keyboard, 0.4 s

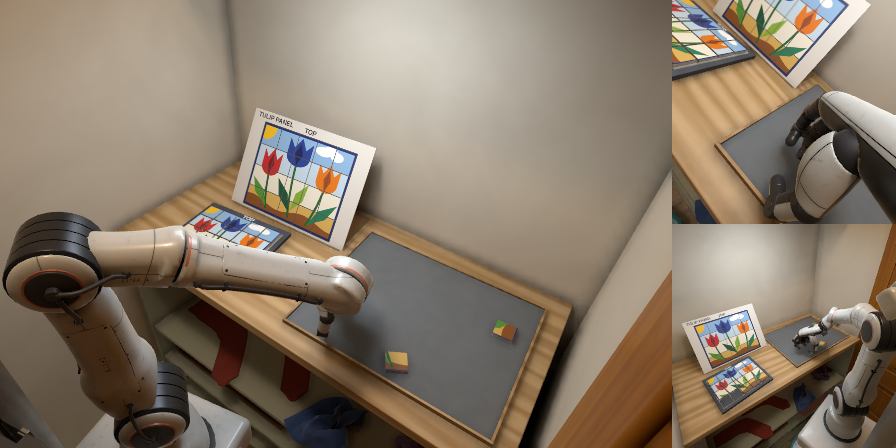R 9 807 677, -11 99 5, 21 -2 98, 30, tips 23 30 157, 23 102 159, 9 62 105, -14 57 94, -31 56 85. Base. Camera 858, 2 62 78, 100 -4 0

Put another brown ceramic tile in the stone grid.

> d78 f1 s52 q4
